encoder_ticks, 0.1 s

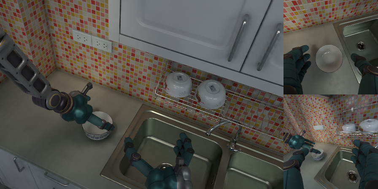R joints 60 35 7 118 84 66 -67, 636 -424 316, 81 56 -16, 53 -83 -20, 179, tips 0 -106 232, 37 101 235, 0 101 235, -37 101 235. L joints -31 54 -17 114 15 -19 74, 764 -83 161, 58 -20 -79, -31 -95 1, 168, tips 0 98 233, 37 -100 235, 0 -99 235, -37 -100 235. Torso joints 222. Camera 66 -541 1156, 66 23 -71, 40 -91 8
2729,2445,2123,3391,2999,2802,1286,179,0,-106,232,37,101,235,0,101,235,-37,101,235,1695,2663,1856,3343,2224,1837,2892,168,0,98,233,37,-100,235,0,-99,235,-37,-100,235,222

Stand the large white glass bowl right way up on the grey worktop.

2681,2410,2122,3343,3012,2720,1329,164,0,-100,232,37,89,235,0,89,235,-37,89,235,1796,2599,1944,3399,2093,1779,2890,170,0,101,232,37,-98,235,0,-97,235,-37,-98,235,222
